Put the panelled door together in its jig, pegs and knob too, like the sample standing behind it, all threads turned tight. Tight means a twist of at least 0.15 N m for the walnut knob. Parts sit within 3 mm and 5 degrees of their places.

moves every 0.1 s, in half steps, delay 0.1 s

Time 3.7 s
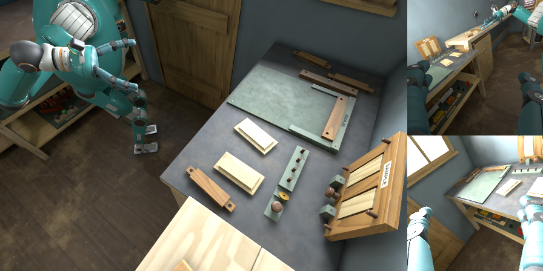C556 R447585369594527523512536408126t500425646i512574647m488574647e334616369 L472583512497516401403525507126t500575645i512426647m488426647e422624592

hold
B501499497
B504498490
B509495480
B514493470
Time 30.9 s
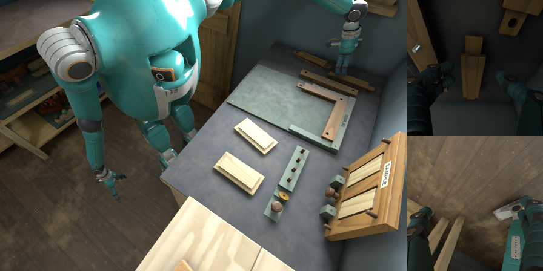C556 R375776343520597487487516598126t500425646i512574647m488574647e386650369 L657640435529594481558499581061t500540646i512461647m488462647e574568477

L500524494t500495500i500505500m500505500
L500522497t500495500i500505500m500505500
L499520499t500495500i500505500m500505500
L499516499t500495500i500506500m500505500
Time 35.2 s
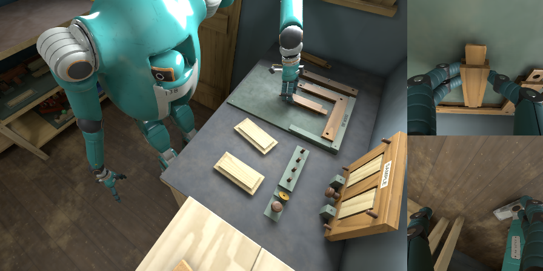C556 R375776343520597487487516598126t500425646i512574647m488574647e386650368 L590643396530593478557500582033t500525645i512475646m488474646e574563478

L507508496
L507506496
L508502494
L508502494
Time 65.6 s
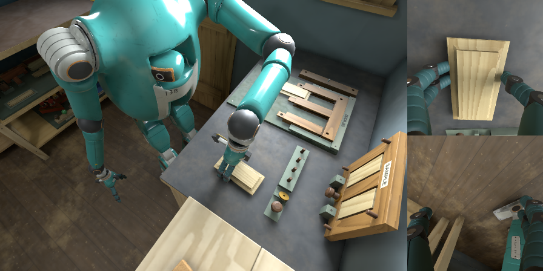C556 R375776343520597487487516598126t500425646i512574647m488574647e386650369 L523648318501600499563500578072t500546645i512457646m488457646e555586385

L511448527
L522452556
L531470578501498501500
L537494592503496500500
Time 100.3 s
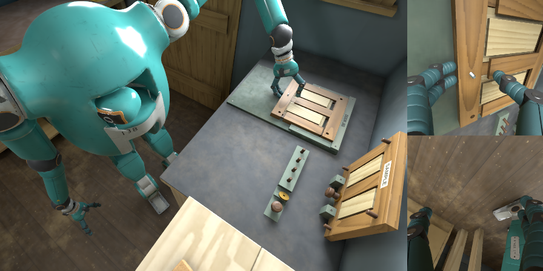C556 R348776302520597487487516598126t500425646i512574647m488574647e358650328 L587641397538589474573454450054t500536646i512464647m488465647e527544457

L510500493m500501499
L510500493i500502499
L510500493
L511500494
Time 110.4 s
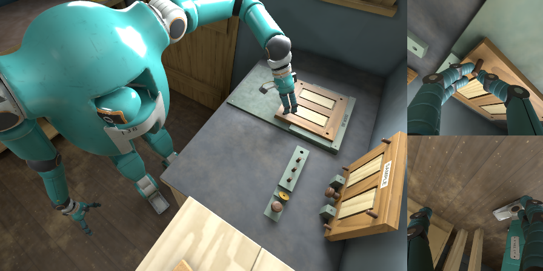C556 R348776302520597487487516598126t500425646i512574647m488574647e358650327 L578637373539589474497529596005t500509645i512491647m488483647e532582459

hold
L500504500t500500501i500501500
Lt500501500i500501500
Lt500501500i500499500m500498500
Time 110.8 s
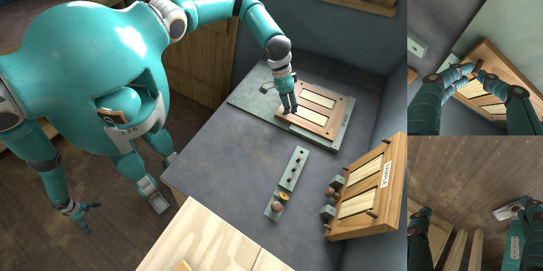C556 R348776302520597487487516598126t500425646i512574647m488574647e358650327 L578637373539589474497529596006t500510646i512491647m488483647e532582459

Lt500502499i500498499m500497500
L500492500506504500500t500504500i500496500m500495500
L500482500511506500500t500510500i500489500m500492500
L501474499516508501500t500510500i500490500m500495500
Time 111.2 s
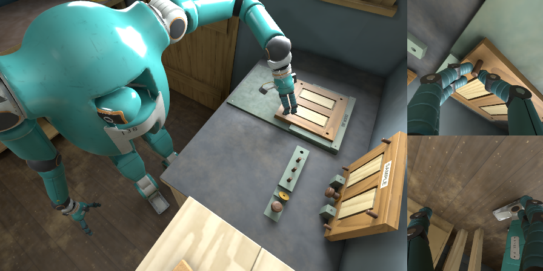C556 R348776302520597487487516598126t500425646i512574647m488574647e358650327 L578636373538589476499526596013t500513645i512487647m488479647e533580457

L500474497517510502500t500507500m500499500
L497480492517512502500i500497500m500503500
L494488486518512501500
L494496480518510501500
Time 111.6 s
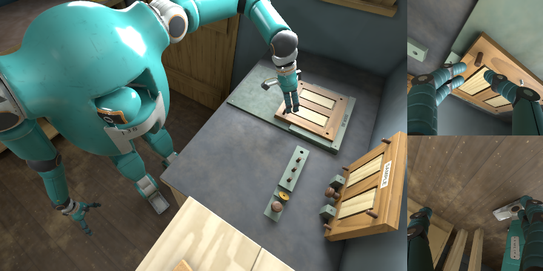C556 R348776302520597487487516598126t500425646i512574647m488574647e358650327 L577631372536592485506514599027t500522645i512479647m488477647e538578452

L493500475518510501500
L492502476516508501500m500501500
L492502482511506500500
L495500490506504500500
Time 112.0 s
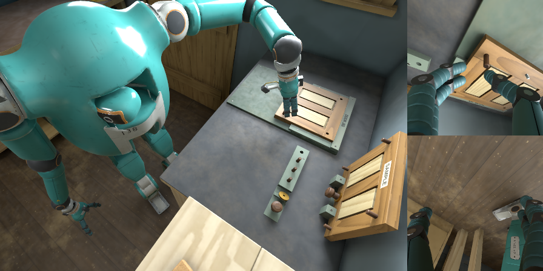C556 R348776302520597487487516598126t500425646i512574647m488574647e358650327 L576631367535594494512502599026t500522645i512479647m488479647e543583443

hold
hold
hold
L500504500
L499510501
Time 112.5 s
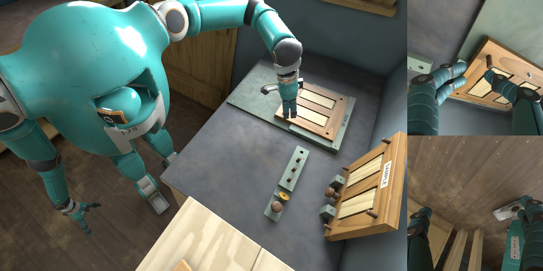C556 R348776302520597487487516598126t500425646i512574647m488574647e358650327 L575631367535594495513500599026t500522645i512479647m488479647e543583443

L497514503
L497514503
L499516501
L500518500
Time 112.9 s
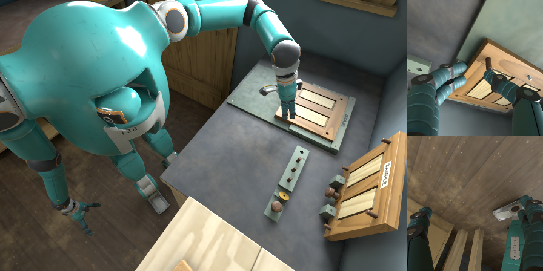C556 R348776302520597487487516598126t500425646i512574647m488574647e358650327 L575633367535594495513500599025t500521645i512479647m488479647e542584443

L501518501
L501516501t500502501
L500516500
L500518500
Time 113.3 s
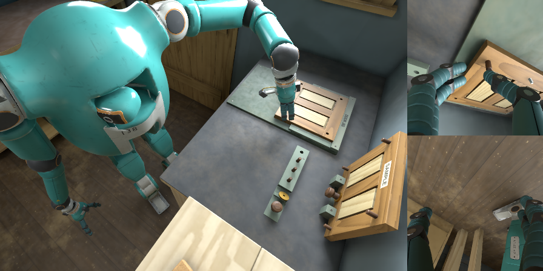C556 R348776302520597487487516598126t500425646i512574647m488574647e358650327 L575635367535593496513500599025t500521645i512479647m488479647e542584443

L500518500t500502502
L499522501
L500524500t500503502
L500526500
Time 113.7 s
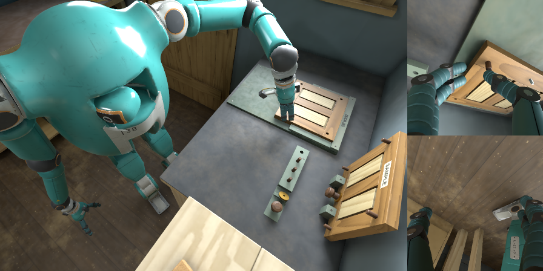C556 R348776302520597487487516598126t500425646i512574647m488574647e358650327 L575636367536593496513499599025t500521645i512479647m488479647e542585443

Lt500504502
L497526500
Lt500505503
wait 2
L500492500t500501501i500501500m500501500
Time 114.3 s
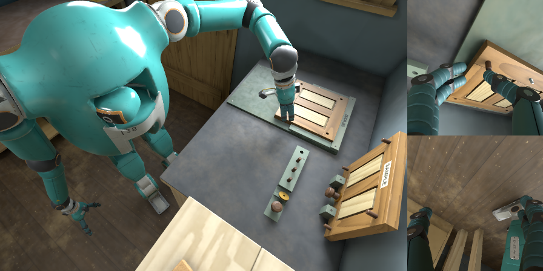C556 R348776302520597487487516598126t500425646i512574647m488574647e358650327 L576636367537593497513498599025t500521645i512479647m488479647e542585443

L498480496t500495498i500506498m500506498
L506468470489504503500t500484494i500513496m500512496
L505464442482508505500t500479491i500517494m500517494
L509480418476512505500t500502502i500499501m500499501
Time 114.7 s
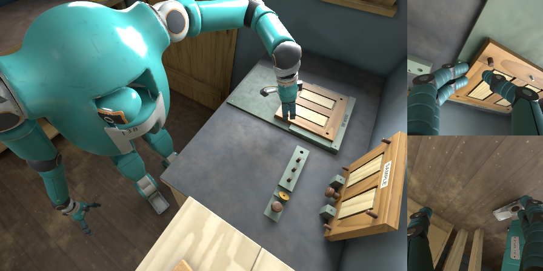C556 R348776302520597487487516598126t500425646i512574647m488574647e358650327 L576632365534594493515502599014t500516643i512484645m488484645e543584442

L512500405473514505500i500493503m500493503
L514510403473514505500
L512512405473514505500t500505502
L510520408479510505500
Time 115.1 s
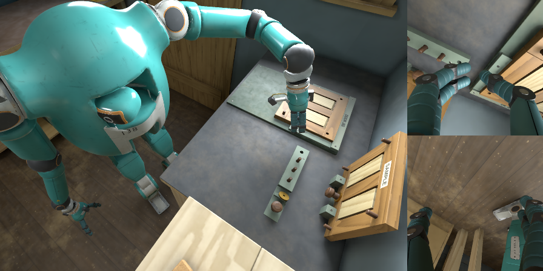C556 R348776302520597487487516598126t500425646i512574647m488574647e358650327 L578630345528592473523521595015t500516645i512485646m488484646e546592432

L508526415486506503500
L508526436
L503522459
L501512482499500499500
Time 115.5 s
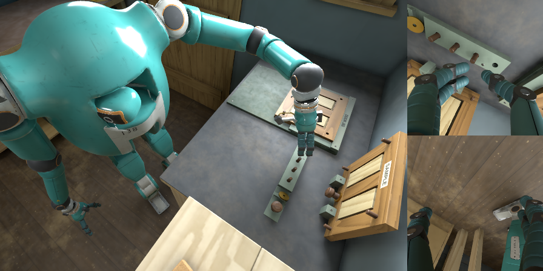C556 R348776301520597487487516598126t500425646i512574647m488574647e358650327 L579636326524589462528531591017t500518646i512483646m488483646e547600418

L500504494
hold
hold
L501514499500500497500
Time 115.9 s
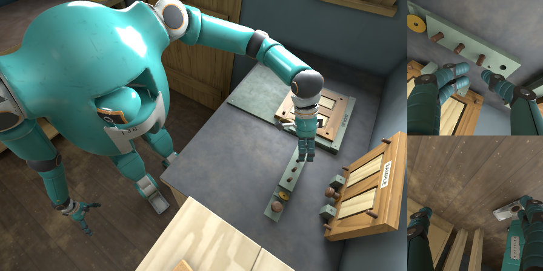C556 R348776301520597487487516598126t500425646i512574647m488574647e358650327 L579636324524589461528532591018t500518646i512483646m488483646e547600418

L503528500501500496500
L501532501
L500526500
L500516500
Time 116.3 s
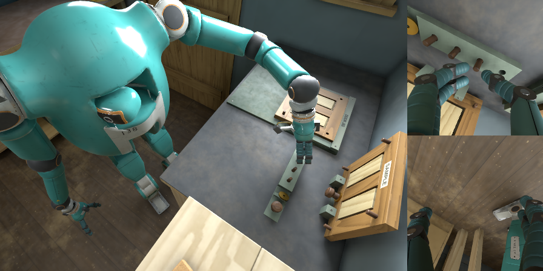C556 R348776302520597487487516598126t500425646i512574647m488574647e358650327 L580641324526589462528531591018t500518646i512483646m488483646e546602418

hold
hold
Lt500491500i500509500
Lt500486499
Lt500488499
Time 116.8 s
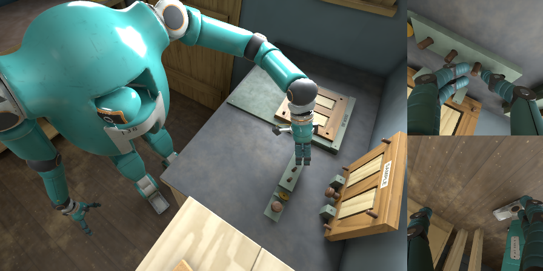C556 R348776302520597487487516598126t500425646i512574647m488574647e358650327 L580643324526589462528531591015t500516646i512485646m488483646e546603418

hold
Li500508498
Li500513497
Lt500496499i500515495
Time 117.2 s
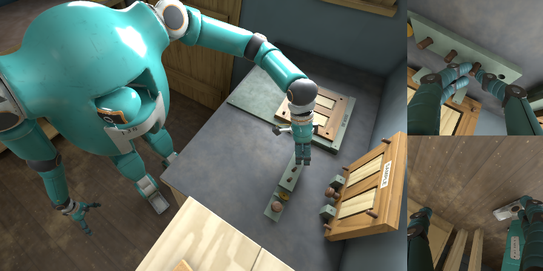C556 R348776302520597487487516598126t500425646i512574647m488574647e358650327 L580643324526589462528531591005t500508646i512488648m488483646e546603418

Li500517494
L499502501i500516492
Li500514493
hold
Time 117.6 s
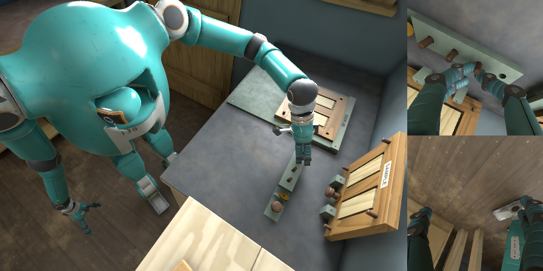C556 R348776302520597487487516598126t500425646i512574647m488574647e358650327 L580643324526588462528531591002t500508646i512494647m488483646e546603418

L497502503501500499500
hold
hold
L497494503
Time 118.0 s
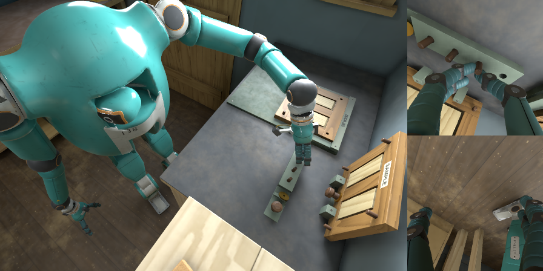C556 R348776302520597487487516598126t500425646i512574647m488574647e358650327 L580643324527588462529531591002t500508646i512494647m488483646e546603418

L499484504
L499472504
L499464507
L505466524i500489503
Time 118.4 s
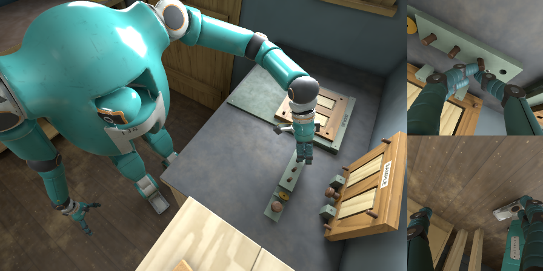C556 R348776301520597487487516598126t500425646i512574647m488574647e358650327 L580639324527588462529530591000t500506646i512500644m488483646e547601418

L514472546501496501500i500490503
L521484571503490503500i500493502
L516494553
L506498520
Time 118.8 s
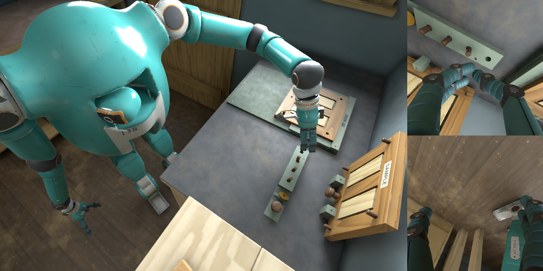C556 R348776302520597487487516598126t500425646i512574647m488574647e358650327 L583634334527589464525530592000t500504645i512492646m488483646e547597425

hold
hold
L494494503
L486486506
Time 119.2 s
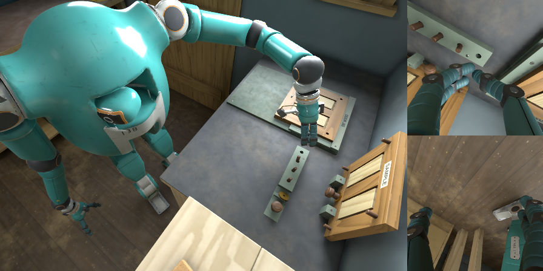C556 R348776302520597487487516598126t500425646i512574647m488574647e358650327 L583633336528589464524530592000t500504645i512492646m488483646e546596427

L482482508
L482484505
L489488503
hold
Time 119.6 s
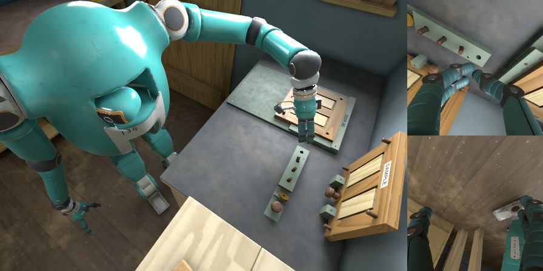C556 R348776302520597487487516598126t500425646i512574647m488574647e358650327 L580630337528589464524530592000t500504645i512492646m488483646e546595429

hold
hold
Lt500512500i500494500m500502500
Lt500520500i500487500m500494500
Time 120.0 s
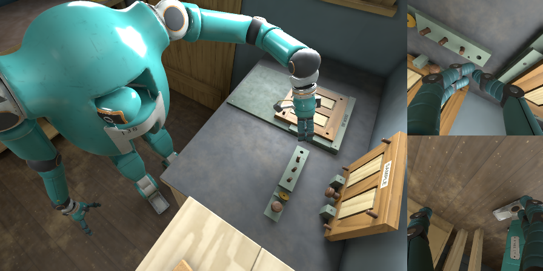C556 R348776302520597487487516598126t500425646i512574647m488574647e358650327 L580629337528589464524529592000t500504645i512491646m488483646e546594429

Lt500524500i500481500m500485500
Lt500524501i500476501m500480501
Lt500526501i500473501m500476501
Lt500526500i500476501m500476501
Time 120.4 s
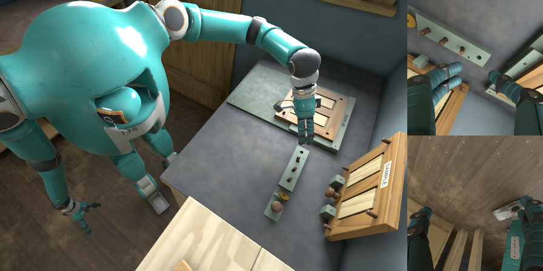C556 R348776302520597487487516598126t500425646i512574647m488574647e358650327 L580629337528589464524529592046t500532646i512470647m488468647e546594429

Lt500528499i500470499m500471499
Lt500530499i500469499m500470499
Lt500520500i500478499m500479499
L499502499t500506501i500499500m500499500
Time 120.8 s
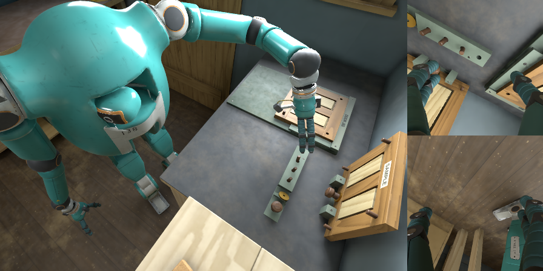C556 R348776302520597487487516598126t500425646i512574647m488574647e358650327 L580629337528589464524529592124t500571646i512430647m488430647e546594429

L500508486500502500500t500482500i500511499m500511499
L500514470499504499500t500483499
L500524459499506499500t500489498i500509499m500509499
L500532453t500496499i500511500m500511500
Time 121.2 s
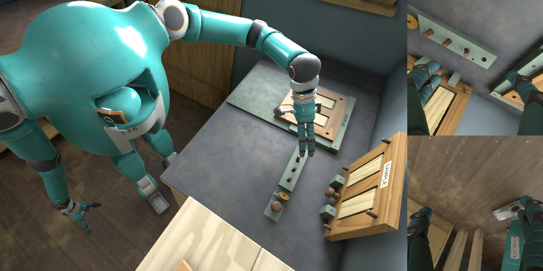C556 R348776302520597487487516598126t500425646i512574647m488574647e358650327 L580632332527589463527530592097t500555646i512442647m488442647e547597424

L500530459499502501500i500512500m500512500
L499522472t500496500i500512500m500512500
L500512486t500494500i500512500m500512500
Lt500493499i500512500m500512500
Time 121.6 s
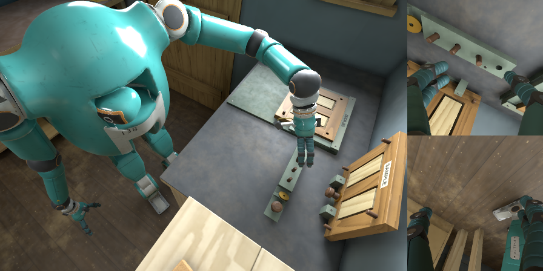C556 R348776302520597487487516598126t500425646i512574647m488574647e358650327 L579637326526589462528531591081t500552646i512454647m488454647e547600419

Lt500492500i500512500m500512500
Lt500492500i500512500m500512500
Lt500491500i500512500m500512500
Lt500490500i500512500m500512500
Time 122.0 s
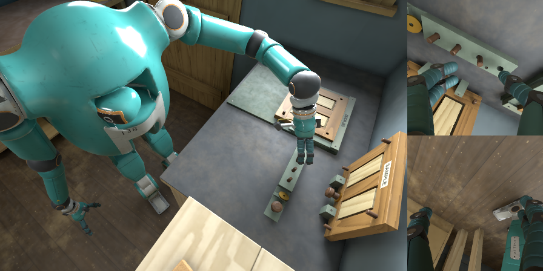C556 R348776302520597487487516598126t500425646i512574647m488574647e358650327 L579637325526589462527531591054t500542646i512470647m488470647e547601419

Lt500488500i500512500m500512500
Lt500488500i500505500m500505500
Lt500488500i500505500m500505500
L500502500t500487500i500504500m500504500
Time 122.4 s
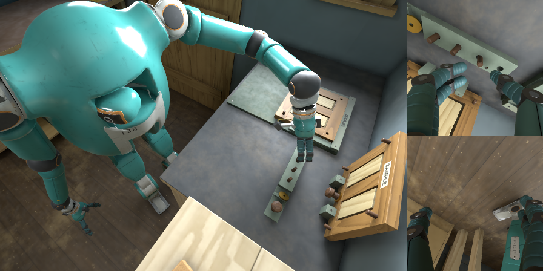C556 R348776302520597487487516598126t500425646i512574647m488574647e358650327 L579637325526589462527531591031t500527646i512480647m488480647e547601419

L501510501500500497500t500495498i500506498m500506498
L500520503t500498500i500502500m500502500
L499524501t500495499i500503499m500503499
L500522500t500486496i500508497m500508497
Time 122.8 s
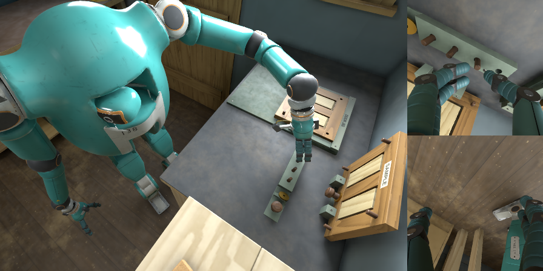C556 R348776302520597487487516598126t500425646i512574647m488574647e358650327 L579641326527588462528530591020t500521645i512484646m488484646e546602419

L500514500t500499500i500499500m500499500
Lt500502501
Li500495502m500495502
hold
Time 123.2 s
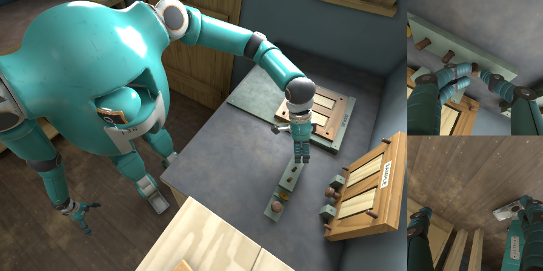C556 R348776302520597487487516598126t500425646i512574647m488574647e358650327 L579643326527588462528530591017t500518645i512484646m488484646e546603419

Lt500495501i500508501
Lt500491500
Lt500492500
hold
Lt500497500i500506498
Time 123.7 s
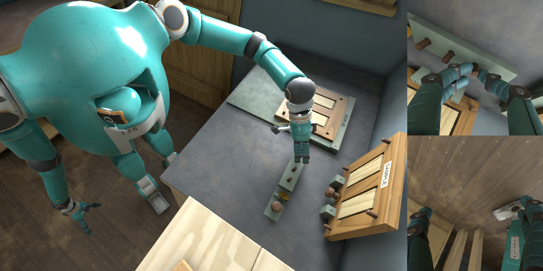C556 R348776302520597487487516598126t500425646i512574647m488574647e358650327 L579643326527588462528530591008t500511646i512489648m488483646e546603419

Lt500496500i500508497
Lt500494499i500510495
Lt500494498i500512494
Lt500493497i500513494
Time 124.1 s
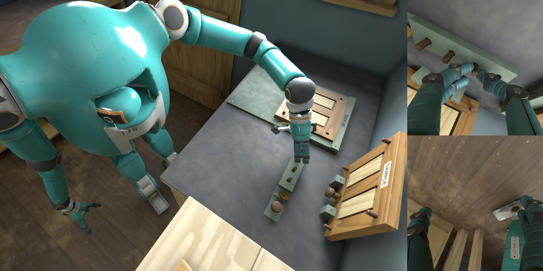C556 R348776302520597487487516598126t500425646i512574647m488574647e358650327 L579643326527588462528530591006t500510647i512490647m488483646e546603419

Lt500493495i500514494
hold
hold
hold
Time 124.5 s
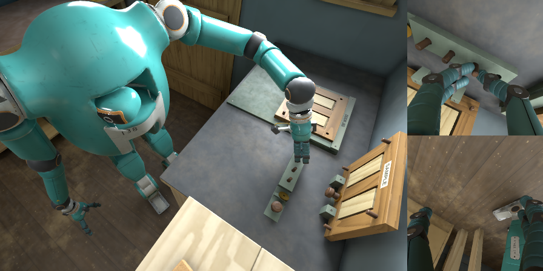C556 R348776302520597487487516598126t500425646i512574647m488574647e358650327 L579643326527588462528531591006t500510645i512491646m488483646e546603419

L501492501
L501482501
L501472501
L500466503
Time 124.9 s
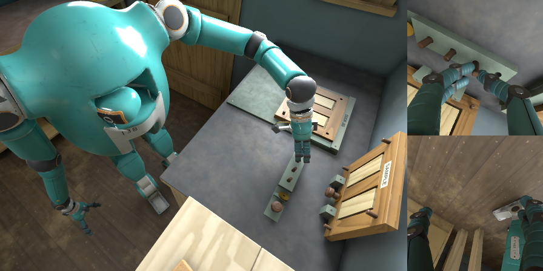C556 R348776302520597487487516598126t500425646i512574647m488574647e358650327 L580641326527588462528530591006t500510645i512491646m488483646e546602419

L506468520
L513474545501498501500
L521484571504492504500
L529490592509484505500
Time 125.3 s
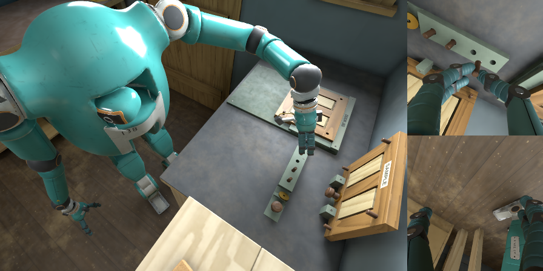C556 R348776302520597487487516598126t500425646i512574647m488574647e358650327 L581634331527589463527530591006t500510645i512492646m488483646e547598423

L530494602513480507500
L530494605513478507500
L533496605513478507500
L533496605510478507500
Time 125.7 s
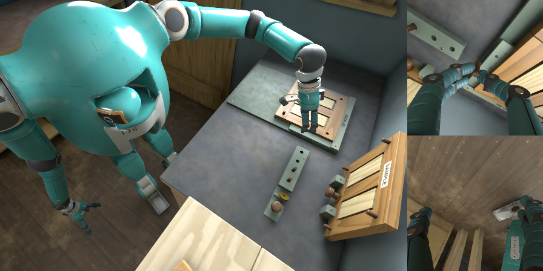C556 R348776302520597487487516598126t500425646i512574647m488574647e358650327 L588632352528592474513524596006t500510645i512492646m488483646e545590436

L533496605510478507500
L532496604513478507500
L532496604513478507500
L532496604513478507500
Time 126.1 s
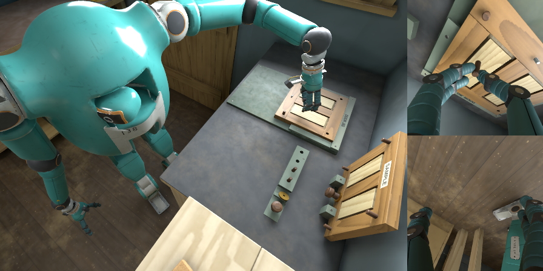C556 R348776302520597487487516598126t500425646i512574647m488574647e358650327 L595632375526595486496516599006t500510645i512492646m488483646e541582447

L532496604513480507500
L532498604511480505500
L530504602510482504500
L529508595507486504500
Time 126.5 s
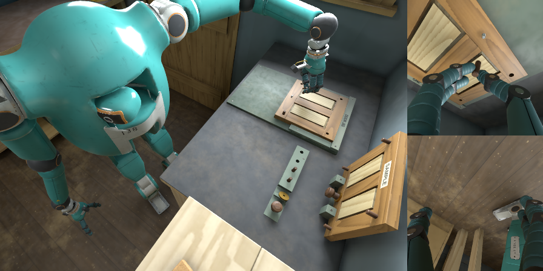C556 R348776302520597487487516598126t500425646i512574647m488574647e358650327 L603631401523597499478506597006t500510645i512492646m488483646e536573454

L522512573506492503500
L514514549
L507508525
hold
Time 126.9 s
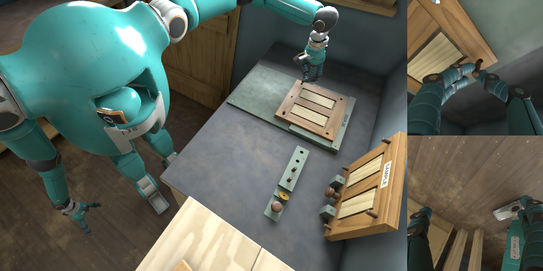C556 R348776302520597487487516598126t500425646i512574647m488574647e358650327 L607633414521598503473502596006t500510645i512492646m488483646e535571456

hold
hold
L501508496
L503514491
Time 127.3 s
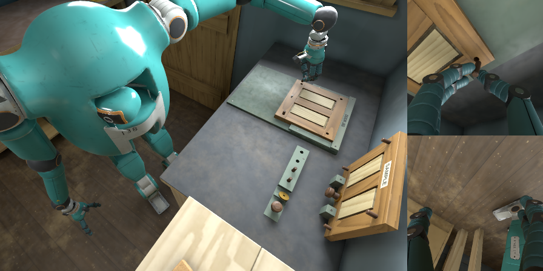C556 R348776302520597487487516598126t500425646i512574647m488574647e358650327 L607634415521598504473502596006t500510645i512492646m488483646e534571457

L501514493
L500512500
L499510504
L500508506
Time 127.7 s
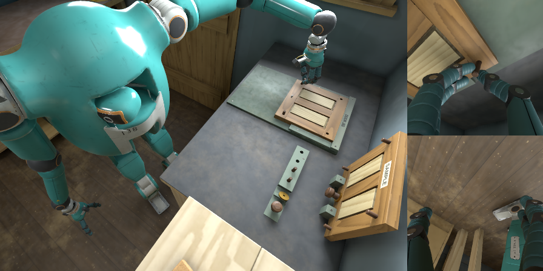C556 R348776302520597487487516598126t500425646i512574647m488574647e358650327 L607637415521598504473502596006t500510645i512492646m488483646e535573456

hold
L500502503
hold
hold
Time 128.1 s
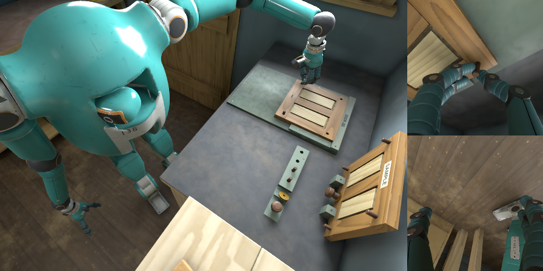C556 R348776302520597487487516598126t500425646i512574647m488574647e358650327 L608637415521598504473502596006t500510645i512492646m488483646e535574456

Lt500499500i500500501
L500502500i500500501
Lt500501500i500500499m500499500
L500498500t500502500i500499499m500497500
